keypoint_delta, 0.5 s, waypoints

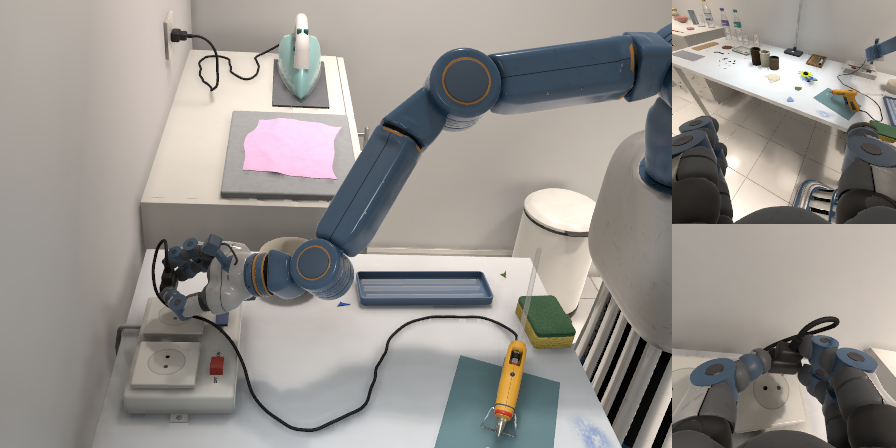R -180 637 815, -93 31 21, 11 -31 94, 24, tips 0 -23 115, 17 22 117, -17 25 118. L 765 472 621, -83 39 -41, -49 -12 86, 115, tips 0 72 116, 15 -71 117, -15 -71 117. Camera 753, 4 54 84, 100 -7 0

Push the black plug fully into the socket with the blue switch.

R507521511501496501494505474t500523484i499479487m502476486 L500500500
